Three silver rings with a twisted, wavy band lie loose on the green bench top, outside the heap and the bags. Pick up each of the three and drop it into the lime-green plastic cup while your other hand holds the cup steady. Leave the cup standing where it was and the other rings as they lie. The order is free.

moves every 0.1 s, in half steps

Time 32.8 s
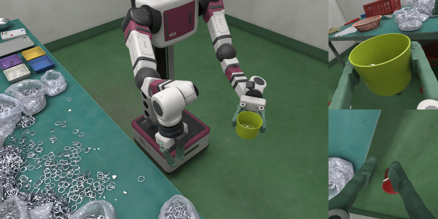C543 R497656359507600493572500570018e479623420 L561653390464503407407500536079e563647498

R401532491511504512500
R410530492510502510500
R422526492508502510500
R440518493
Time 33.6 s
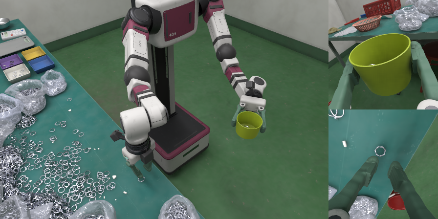C543 R474664357500600500573500568018e470619418 L561653390464503407407500536079e563647498

R502500502
hold
hold
R500504500502506500500
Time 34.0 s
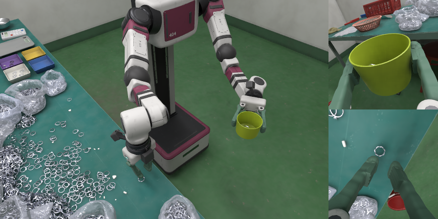C543 R474664357500600500574500568018e470620418 L561653390464503407407500536079e563647498

R498508502502514500500
R498514504500522500500
R498520504498530500500
R498522504500532500500
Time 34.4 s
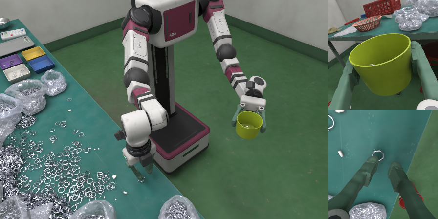C543 R474667357500600500583500555018e469622418 L561653390464503407407500536079e563647498

R498522504500532500500
R498520504500524500500
R498522504500512500500
R498524502500506500500
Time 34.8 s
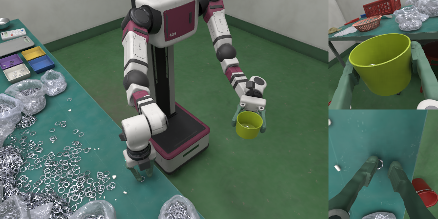C543 R473673358500600501592500540018e469625419 L561653390464503407407500536079e563647498

R500522500
R498514498
R494514498
R490514494
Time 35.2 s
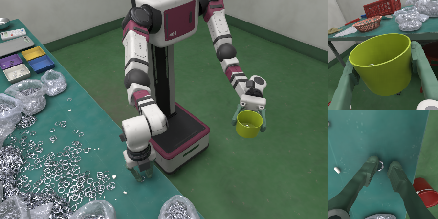C543 R473673358500600500592500539017e469624419 L562653390464503407407500536079e563647498

R484514493
R482514493
R482514493
R490510496502498498482
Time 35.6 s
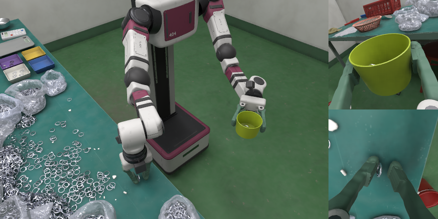C543 R470674357500600500592500539017e470621418 L561653390464503407407500536079e563647497

hold
hold
hold
hold
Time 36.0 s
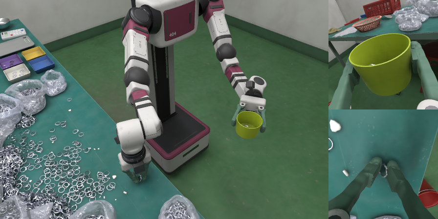C543 R469674357500600500592500539003e470621418 L561653390464503407407500536079e563647497

hold
R500504500
hold
hold
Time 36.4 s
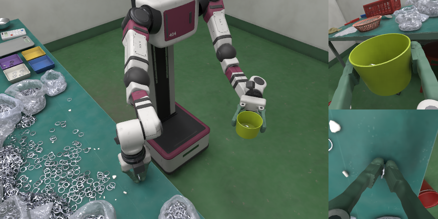C543 R469674357500600500592500539002e470621418 L561653390464503407407500536078e563647498

hold
R500484500500500500500
R508464500498500500500
R532448504494492496500
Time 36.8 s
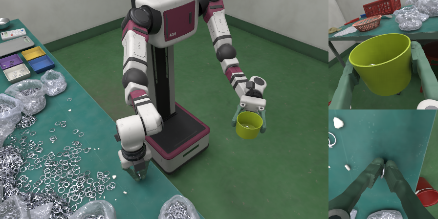C543 R471669357500600499592500540002e468622418 L561653390464503407407500536078e563647498

R559442511490484492500
R579450518487478489500
R593462520487476487500
R599468519487474487500
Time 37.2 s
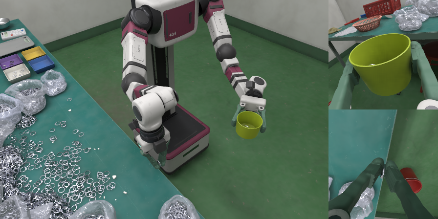C543 R489659360509599489584499555002e466628420 L561653390464503407407500536078e563647498

R601468519487474489500
R601468519489474488500
R599468519489474488500
R597468519489474488500
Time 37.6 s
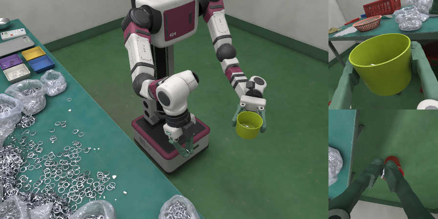C543 R511652365520597483571498570002e476630422 L561653390464503407407500536078e563647498

R597468519489476488500
R599466519491476488500
R597468521491474488500
R597470527491474488500
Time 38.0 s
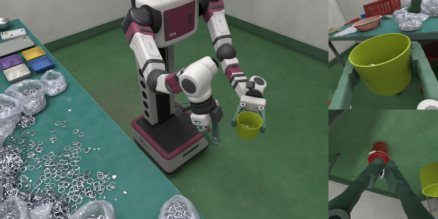C543 R533645369531593482556498583002e488628424 L561653390464503407407500536078e563647498

R596472534492476490500
R590474542492476490500
R585480554492476490500
R577486566494480492500
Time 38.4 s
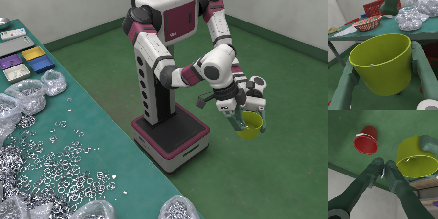C543 R552640380540590482540500592002e500627429 L561653390464503407407500536078e563647498

R567494571498486494500
R551514560500492496500
R534536542
R515542521502500502500
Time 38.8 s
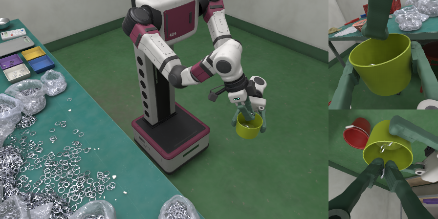C543 R562644391543589484535500594002e507633437 L561653390464503407407500536079e563647498

R504538508
R500522502
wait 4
R500500500500500500512
hold
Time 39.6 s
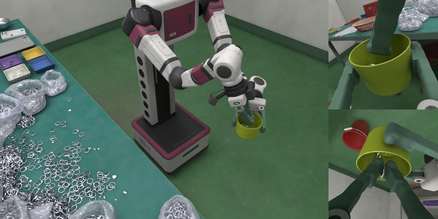C543 R562648392542589484536500593002e507636439 L561653390464503407407500536078e563647498

hold
hold
hold
hold
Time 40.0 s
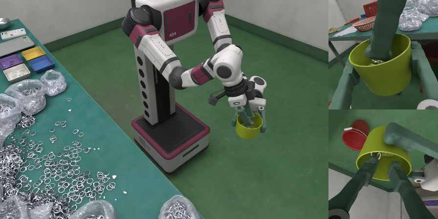C543 R562648392542589484536500593018e507636439 L561653390464503407407500536078e563647498

R500492500
R500480500
R502470500500500500522
R502468498
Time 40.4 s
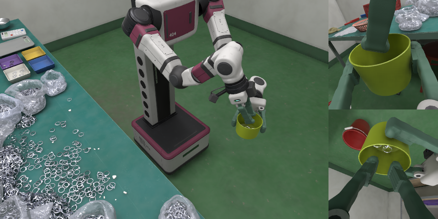C543 R563645392542589484536500593018e508633438 L561653390464503407407500536078e563647498

R502476500500500500540
R502488500500500500540
R500498500500500500540
R500500500498500500540
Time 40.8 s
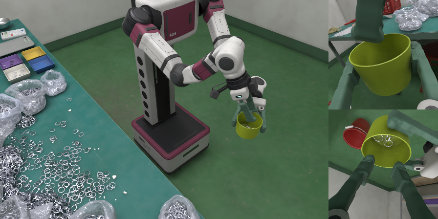C543 R563641391542589484536500593033e509631437 L561653390464503407407500536078e563647498

R500500500498500500540
R500500502500500500540
R500500502502500500540
R500500500500500500540
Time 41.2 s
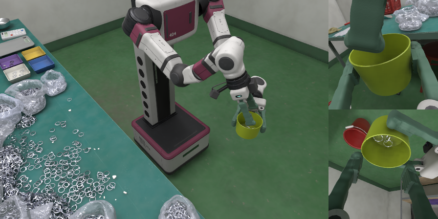C543 R563642391542589484536500593065e509631437 L561653390464503407407500536078e563647498

hold
hold
hold
hold
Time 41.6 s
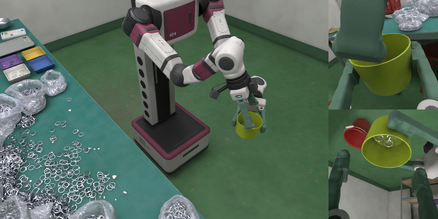C543 R563642391542589484536500593100e509631437 L561653390464503407407500536078e563647498

R500506500
R500518500
R502530500502500502500
R502534500502500504500
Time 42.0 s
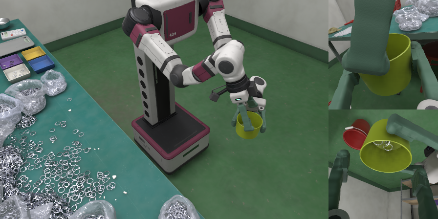C543 R563645391542590484536500593100e508633438 L561653390464503407407500536078e563647498

R502534500
R502530500500500502500
R502520500
R500508500500500502500
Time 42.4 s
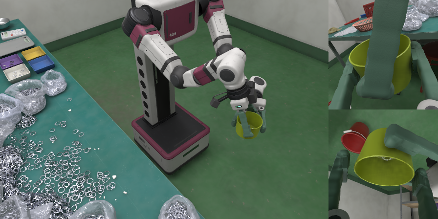C543 R564652391540590485536500593100e509635439 L561653390464503407407500536078e563647498

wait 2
R500498502500500500481
hold
R500500500
hold
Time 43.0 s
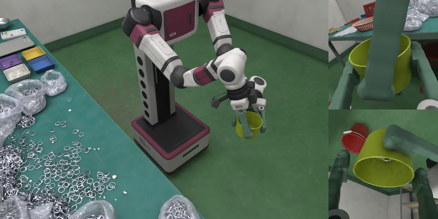C543 R564652391540591485536500593099e509635439 L561653390464503407407500536078e563647498

hold
hold
hold
hold
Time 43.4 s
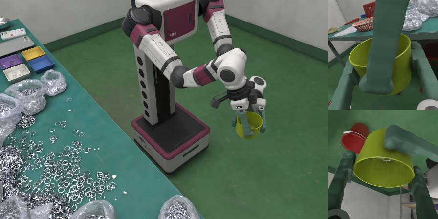C543 R564652391540591485536500593085e509635439 L561653390464503407407500536078e563647497

R500500500500500500494
hold
hold
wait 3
L500498500500500500521
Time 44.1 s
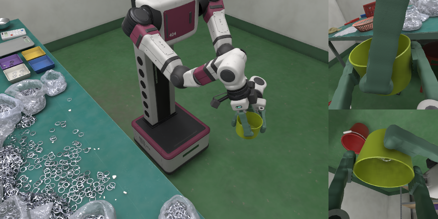C543 R564652391540591485536500593084e509635439 L561653390464503407407500536078e563647497

hold
hold
L500500502
hold
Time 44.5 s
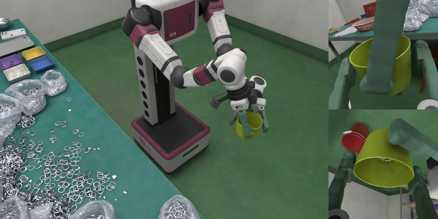C543 R564652391539591485536500593084e509635439 L561653390464503407407500536099e563647498

hold
L504500510
L511500529
L519500553
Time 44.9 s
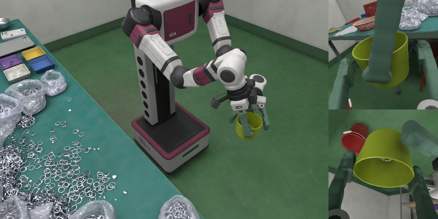C543 R564652391540591485536500593084e509635439 L563653394464504407407500536100e563650500

L525500571
R490498496 L525500567
R471500489 L518500549
R447504480 L509498528
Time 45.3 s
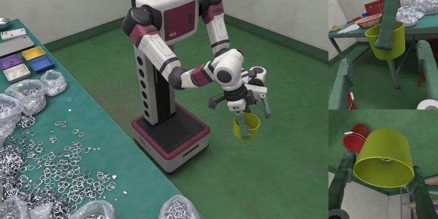C543 R561652390539591485536500593084e507636438 L568653406465504407407500535100e564660512

R422506470
R410506464500502500500
R404506462500504500500 L498500500
R404506464502504500500
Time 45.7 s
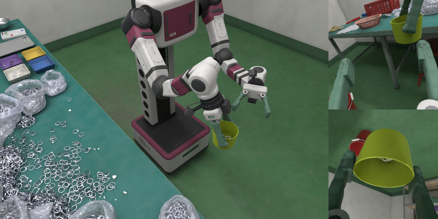C543 R540653382539590484538500593084e491640432 L568653407464504407407500536100e564661513

R402506467502504500500
R401506471500504500500 L500498500
R399506475500504500500
R399506481500504500500
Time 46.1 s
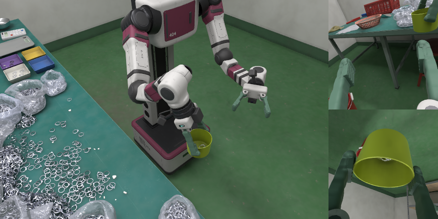C543 R518655376539590483540500591084e470641427 L568653407464503407407500536100e564661513

R399506487500504500500
R398506493500504500500
R396506499500504500500
R396506503
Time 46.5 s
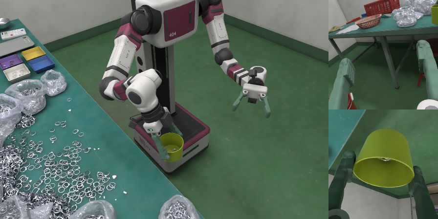C543 R495657374538590481543501590084e443636428 L568653407464503407407500536100e564661513

R396506505500504500500
R396504507
R396504509502504500500
R400506509
